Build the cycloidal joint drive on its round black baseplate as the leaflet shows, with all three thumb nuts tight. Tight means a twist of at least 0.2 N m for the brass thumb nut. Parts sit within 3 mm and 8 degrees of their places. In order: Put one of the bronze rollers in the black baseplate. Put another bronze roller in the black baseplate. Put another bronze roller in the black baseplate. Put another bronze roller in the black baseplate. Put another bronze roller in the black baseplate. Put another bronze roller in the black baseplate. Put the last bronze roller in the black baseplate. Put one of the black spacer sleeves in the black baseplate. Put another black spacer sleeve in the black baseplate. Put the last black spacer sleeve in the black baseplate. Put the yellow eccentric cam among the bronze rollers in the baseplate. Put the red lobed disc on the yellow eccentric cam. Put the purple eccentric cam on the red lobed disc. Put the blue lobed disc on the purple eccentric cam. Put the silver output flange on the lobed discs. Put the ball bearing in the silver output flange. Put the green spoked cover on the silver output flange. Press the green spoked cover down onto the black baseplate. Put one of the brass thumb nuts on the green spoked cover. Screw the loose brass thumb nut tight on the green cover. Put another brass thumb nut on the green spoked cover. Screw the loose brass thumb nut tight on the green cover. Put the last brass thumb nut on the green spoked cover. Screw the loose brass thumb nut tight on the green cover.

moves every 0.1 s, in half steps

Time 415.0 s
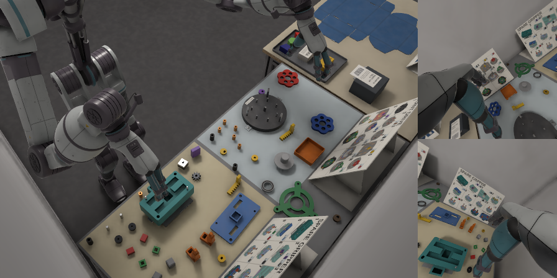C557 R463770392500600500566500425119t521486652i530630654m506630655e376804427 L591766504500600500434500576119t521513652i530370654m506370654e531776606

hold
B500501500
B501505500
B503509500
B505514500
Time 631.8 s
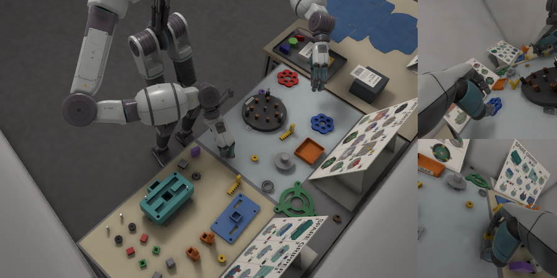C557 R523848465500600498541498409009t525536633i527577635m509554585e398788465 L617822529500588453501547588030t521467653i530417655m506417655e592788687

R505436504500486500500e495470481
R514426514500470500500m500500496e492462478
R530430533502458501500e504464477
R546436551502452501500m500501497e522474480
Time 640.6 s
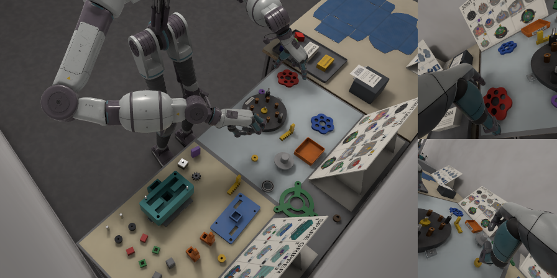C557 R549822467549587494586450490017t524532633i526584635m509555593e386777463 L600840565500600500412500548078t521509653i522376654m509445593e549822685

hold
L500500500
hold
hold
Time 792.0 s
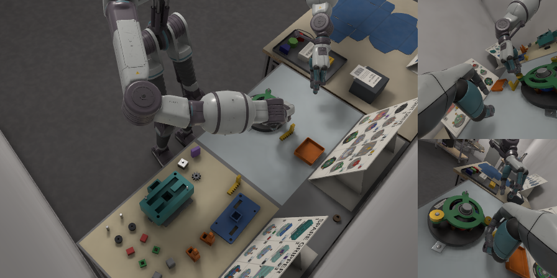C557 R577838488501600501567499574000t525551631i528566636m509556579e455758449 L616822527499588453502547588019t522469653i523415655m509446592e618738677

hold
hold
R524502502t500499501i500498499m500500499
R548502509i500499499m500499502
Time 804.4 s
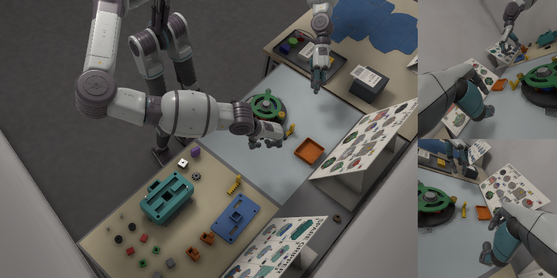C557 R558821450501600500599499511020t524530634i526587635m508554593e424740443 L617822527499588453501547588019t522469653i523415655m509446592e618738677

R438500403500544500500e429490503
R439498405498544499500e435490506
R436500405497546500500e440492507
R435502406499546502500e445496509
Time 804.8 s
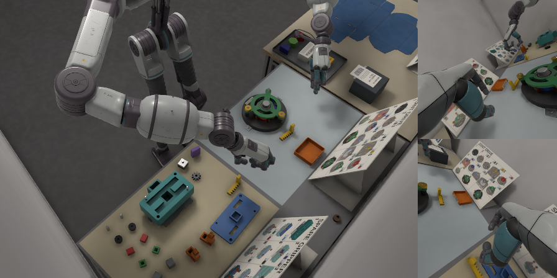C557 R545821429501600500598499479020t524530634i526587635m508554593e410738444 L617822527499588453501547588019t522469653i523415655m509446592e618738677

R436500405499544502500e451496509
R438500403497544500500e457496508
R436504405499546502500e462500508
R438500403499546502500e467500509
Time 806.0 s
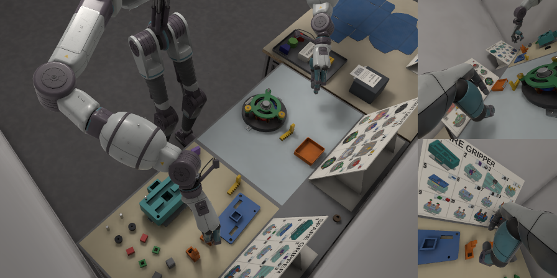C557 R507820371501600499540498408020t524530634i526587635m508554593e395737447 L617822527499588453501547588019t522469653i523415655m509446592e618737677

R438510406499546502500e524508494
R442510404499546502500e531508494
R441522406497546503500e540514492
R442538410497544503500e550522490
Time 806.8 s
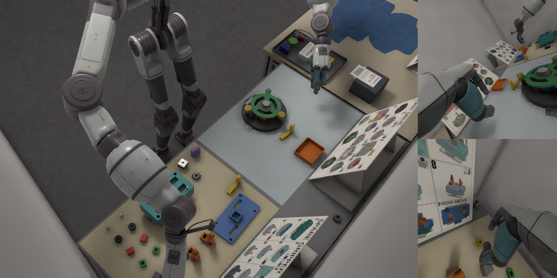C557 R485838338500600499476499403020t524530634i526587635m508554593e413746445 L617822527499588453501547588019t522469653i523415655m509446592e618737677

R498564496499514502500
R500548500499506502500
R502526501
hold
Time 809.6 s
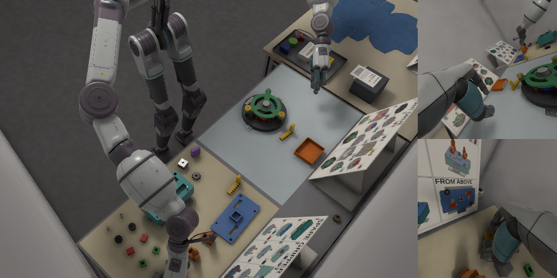C557 R485853338499600498472498404010t524537632i527580634m509554589e422756446 L617822527499588453501547588019t522469653i523415655m509446592e618738677

R500474500t500505499i500495499m500500496
R500450500500498500500i500495499m500500496
R500434503500496500500m500500496
R506418515500490500500t501506498i501494498m500500496
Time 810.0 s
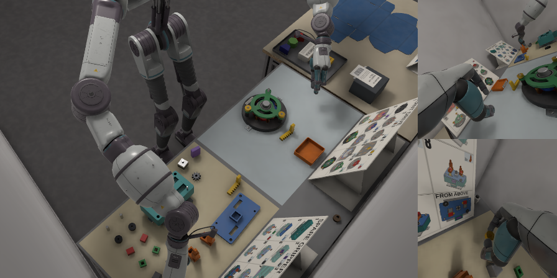C557 R485842338499600498474498403009t524537633i526579635m509554584e418751445 L617822527499588453501547588019t522469653i523415655m509446592e618737677

R514414533500484500500m500500496e444454498
R525420557502480501500m500500496e439454501
R536436582503480500500m500501497e442462504
R543460598503478500500e448476506
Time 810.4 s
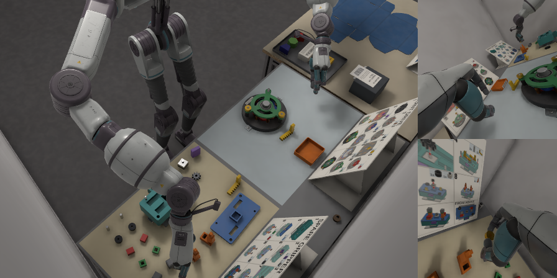C557 R491827352499600497488497401009t524538633i526579634m509555579e405742445 L617822527499588453501547588019t522469653i523415655m509446592e618738677

R544474603503478500500e455484507
R546488607503478500500e466490506
R548498608503478500500e475496505
R549500606503478500500e483498504
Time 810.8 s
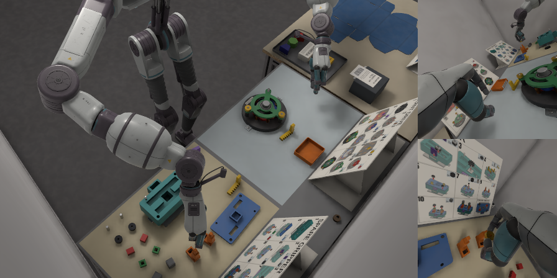C557 R501824373500600497504497400009t524538633i526579634m509555579e397739447 L617822527499588453501547588019t522469653i523415655m509446592e618738677

R548502608502478501500e489500504
R548502608502478501500e493500502
R548502608503478500500e497502500
R548504608503478500500e503504500
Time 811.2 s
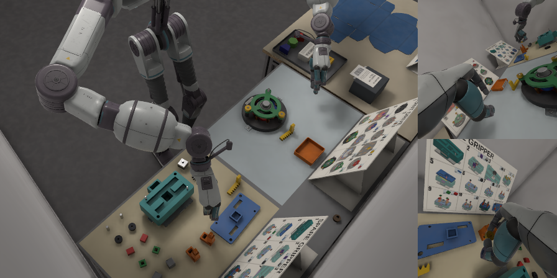C557 R511824396500600497519497402009t524538633i526579634m509555579e396739447 L617822527499588453501547588019t522469653i523415655m509446592e618738677

R548502608503478500500e508506499
R548502608503478500500e513506497
R548504608503480500500e519508495
R548502608502480501500e524508494
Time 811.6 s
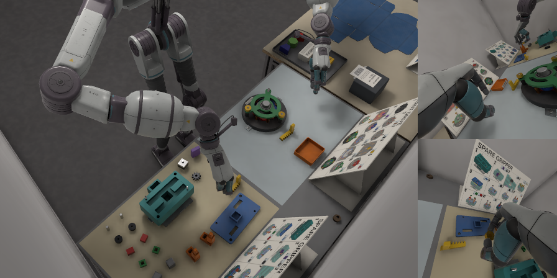C557 R521825418500600498534498406009t524538633i526579634m509555579e398741447 L617822527499588453501547588019t522469653i523415655m509446592e618738677

R549498606502478501500e528508495
R548500605502478501500e531510494
R546502607503478500500e536510494
R546502607503478500500e542512493
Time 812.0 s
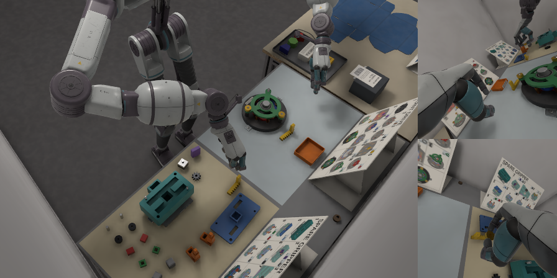C557 R530825441500600498548498412009t524538633i526579634m509555579e405743445 L617822527499588453501547588019t522469653i523415655m509446592e618738677

R546502607500478500500e546514495
R546500607500478500500e552514494
R546502607503478500500e556516495
R548502605503480500500e561518496
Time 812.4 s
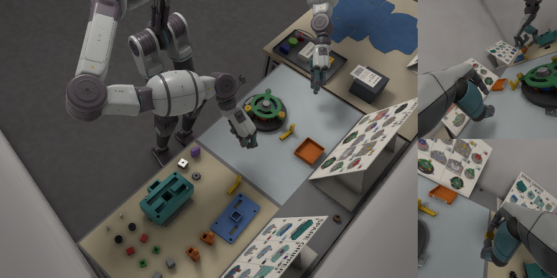C557 R540825463501600498561498421009t524538633i526579634m509555579e415746444 L617822527499588453501547588019t522469653i523415655m509446592e618738677

R548498605500480500500e567516498
R546500607500478500500e571516502
R546502607503478500500e573518504
R546502607503478500500e579520506
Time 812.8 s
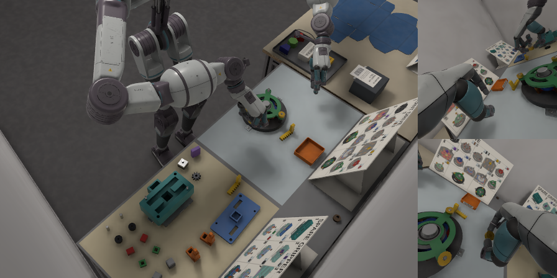C557 R550825485501600499573498431009t524538633i526579634m509555579e430750444 L617822527499588453501547588019t522469653i523415655m509446592e618738677

R546500607500478500500e583520510
R548500605500478500500e585518514
R549500606501478498500e587516518
R546500607503478500500e589518522
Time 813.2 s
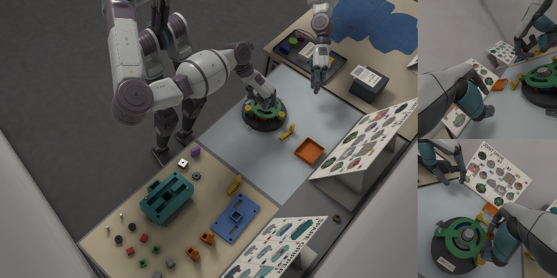C557 R560825507501600499583498444009t524538633i526579634m509555579e448753447 L617822527499588453501547588019t522469653i523415655m509446592e618737677

R545500605502480501500e589518525
R543504598500480500500e583518528
R540512589501482498500e575518529
R532524571501484498500
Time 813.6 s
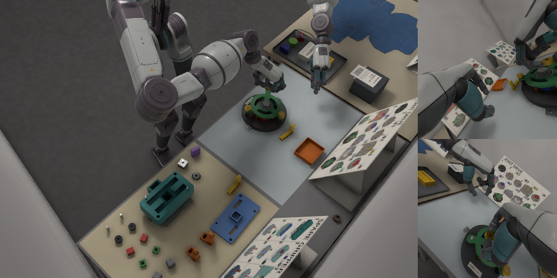C557 R569827527501600499589499455009t524538633i526579634m509555579e466757452 L617822527499588453501547588019t522469653i523415655m509446592e618738677

R522530552501486498500
R512530529501490498500
R505526512
R500514503500498500500
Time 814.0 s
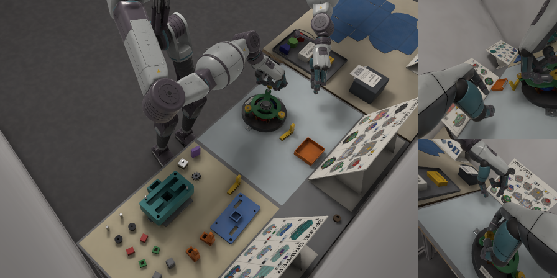C557 R571832533501600499592499461009t524538633i526579634m509555579e471762456 L617822527499588453501547588019t522469653i523415655m509446592e618737677

R499506502500498500500
hold
hold
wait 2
R498498499
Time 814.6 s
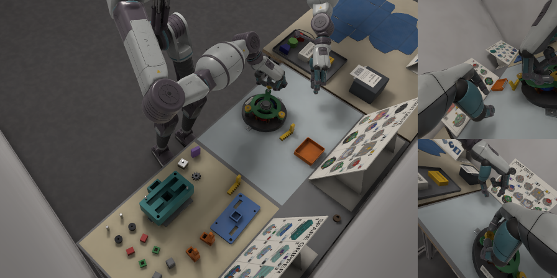C557 R571833533501600499592499461009t524538633i526579634m509555579e471762456 L617822527499588453501547588019t522469653i523415655m509446592e618738677

hold
R498498499
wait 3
R500502500
R501506498
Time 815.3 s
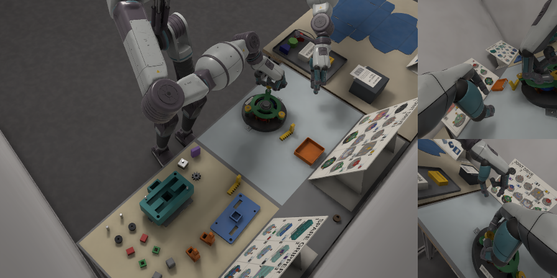C557 R571832533501600499592499461009t524538633i526579634m509555579e470762455 L617822527499588453501547588019t522469653i523415655m509446592e618738677

R500508497
R498510499
R500510500e502498501
R500510500
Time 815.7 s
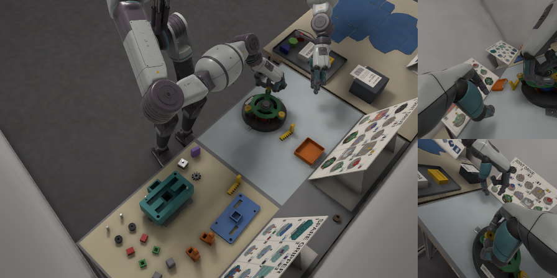C557 R571834532501600500592499461009t524538633i526579634m509555579e470763456 L617822527499588453501547588019t522469653i523415655m509446592e618738677

hold
hold
hold
hold
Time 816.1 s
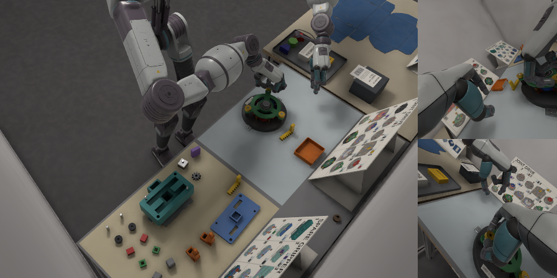C557 R571835532501600499592499461009t524538633i526579634m509555579e470763456 L617822527499588453501547588019t522469653i523415655m509446592e618738677

R500506500
R500512500
R500512500
R500508500
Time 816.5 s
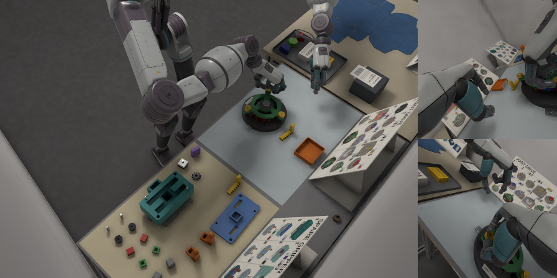C557 R571837532501600499592499461009t525538633i526579634m509555579e470764456 L617822527499588453501547588019t522469653i523415655m509446592e618738677

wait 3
Rt500503499i501497499
Rt500500501i500499500
Rt500499500i500501500
hold
R500502500t500499500i500501500
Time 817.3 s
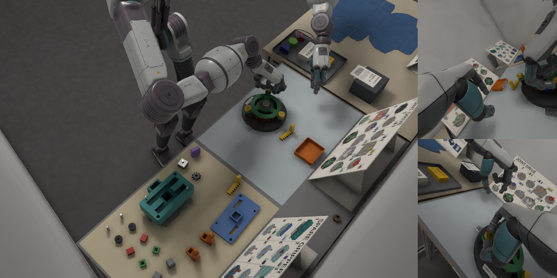C557 R571837532501600499592499461011t525536633i526580634m509555579e470764456 L617822527499588453501547588019t522469653i523415655m509446592e618738677

Rt500499500i500501500
Rt500496500i499503500
Rt500496500i499503500
Rt500498500m500499503
Rt500499500m500499507
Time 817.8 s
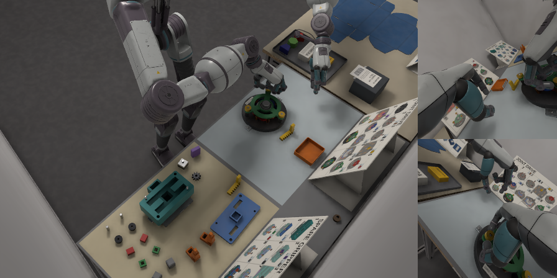C557 R571837532501600499592499461017t525532633i526584635m509555580e470764456 L617822527499588453501547588019t522469653i523415655m509446592e618738677

R500494500m500498509
R500482500m500500508
R500472500m500500506
R500464500i500501501m500501504e505476494
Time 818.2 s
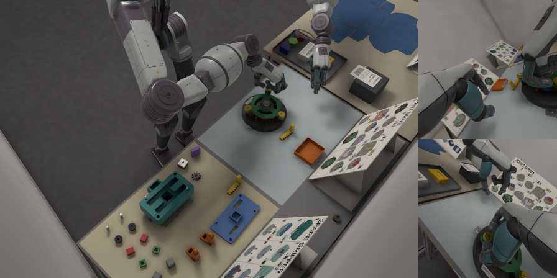C557 R571834532501600499592498461017t524532633i526584635m509554590e470763456 L617822527499588453501547588019t522469653i523415655m509446592e618738677

R500472500
R500484500
R500498500m500500501
hold
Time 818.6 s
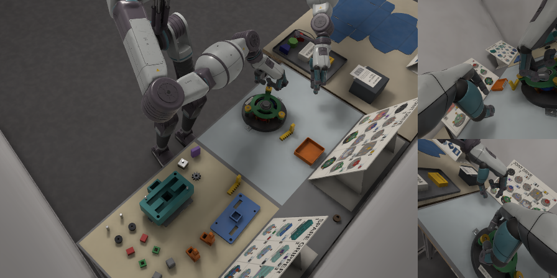C557 R571830532501600499592499461017t524532633i526585636m509554592e470760455 L617822527499588453501547588019t522469653i523415655m509446592e618738677

hold
R491498511500494500500t499503501i500496500
R481496523500488500500t500505501i501495500
R469498534500484500500i501495500
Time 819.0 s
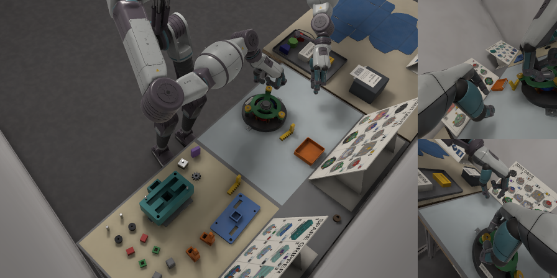C557 R569830535501600499594499465013t524534633i526582636m509554593e470760455 L617822527499588453501547588019t522469653i523415655m509446592e618738677

R464504540500480503500i501495500e494496495
R468520535500480503500i500495500e494502498
R477534525500484500500t500501500i500495500e492510501
R487540513502490501500t500502500i501495500
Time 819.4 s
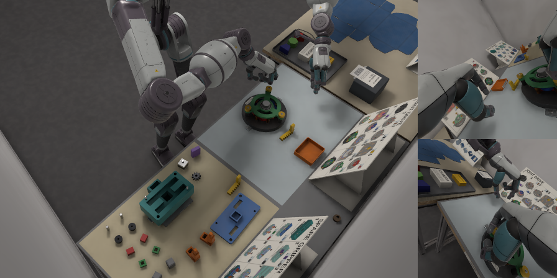C557 R563834542501600499598499478007t524537634i526575636m509554593e468761455 L617822527499588453501547588019t522469653i523415655m509446592e618738677

R496530505t500503500i501495500
R500518500t500504500i501495500
Rt500505500i500495500
Rt500505500i500495500
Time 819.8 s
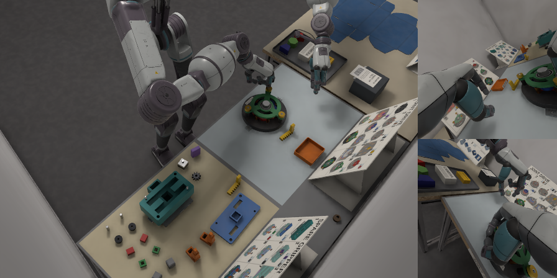C557 R562838542500600500598500480000t524541634i528569636m509554593e468763455 L617822527499588453501547588019t522469653i523415655m509446592e618738677

Rt500505500i500496500
Rt500505499
R500500494t500505499
R497500487t500505500
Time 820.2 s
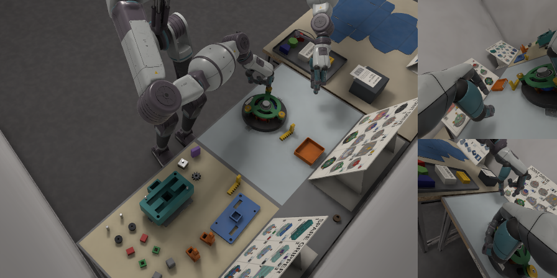C557 R562838542500600500598500480000t524547633i528566636m509554593e467763455 L617822527499588453501547588019t522469653i523415655m509446592e618738677

R495500481t500504500
R496500476t500501499i500497499m500500499
R508500478t500501498i501497498m500500496
R524500481498502499500
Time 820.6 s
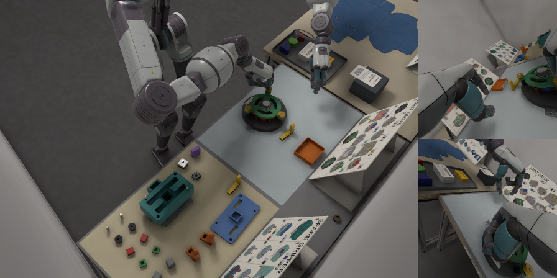C557 R562838539500600500598500481000t524548634i528563635m509554591e464762454 L617822527499588453501547588019t522469653i523415655m509446592e618738677

R539500478m500500496e517490501
R551500477m500500497e526488503
R555502478i499502500m500500497e528490508
R554502483e526494509
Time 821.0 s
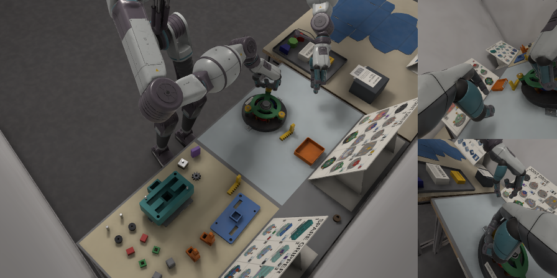C557 R571838536501600499598499480000t524547633i528563634m509554586e470761455 L617822527499588453501547588019t522469653i523415655m509446592e618738677

R550500484t500502499i500499500e526494509
R551500483t498506498i500499500e525494508
R553500484t497508496i501497498m500500497e526494509
R549500489t497508497i501497498m500500496e524496509
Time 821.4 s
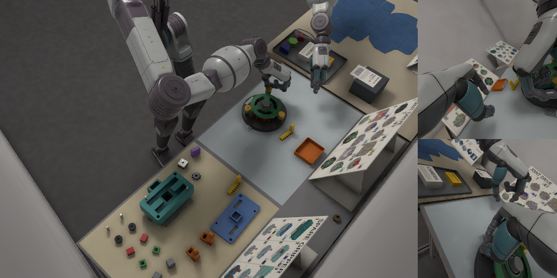C557 R579838536500600499598499479000t528546634i528564635m509554586e476760457 L617822527499588453501547588019t522469653i523415655m509446592e618738677

R519502505i500496498e515502507
R482504527i500496499m500501497e502510504
R436504535m500501497e477516494
R410500526t499505497i501496498e453514484
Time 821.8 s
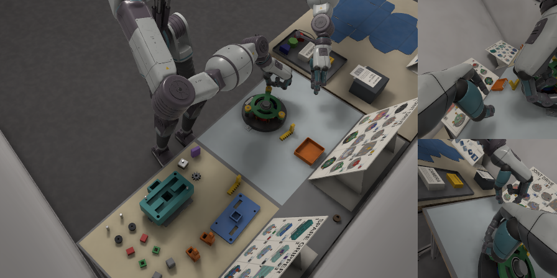C557 R578838539500600499598499479000t526549633i528564635m509555580e477761458 L617823526499588453501547588019t522469653i523415655m509446592e618738677

R406500512t498501499i500500499m500501498e443510478
R419500500m500500501e444504479
R451502487m500499504e456498481
R482500477m500499505e472490487
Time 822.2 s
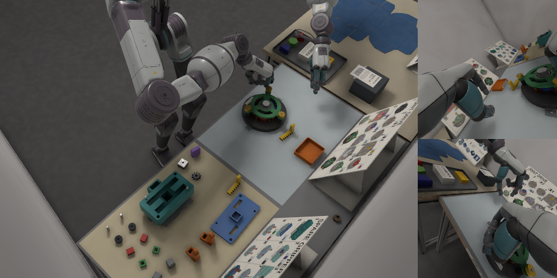C557 R562838540502600499598498479000t525548633i528565635m509555581e465763454 L617822527499588453501547588019t522469653i523415655m509446592e618738677

R511502478e492488494
R527500483t500501499m500500502e508490499
R541500479e519492503
R552502476t500502499i500503501m500500501e525492505
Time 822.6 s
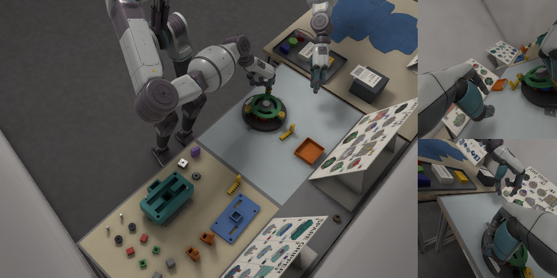C557 R564838538501600499598499480000t524546633i529561633m509555584e466761454 L617822527499588453501547588019t522469653i523415655m509446592e618738677

R559502474e528490508
R555502481e528494508
R551500486e528496508
R551500483t498506497i500497499e526496509
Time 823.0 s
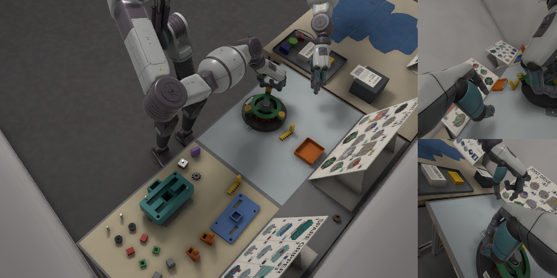C557 R575838536501600499598499480000t528545634i529565634m509555585e473760456 L617822527499588453501547588019t522469653i523415655m509446592e618738677

R553500484t497508496m500500498e526494509
R549500489t496508497m500500496e525494511
R520502507i500497499e516502509
R484504526m500501497e502510504
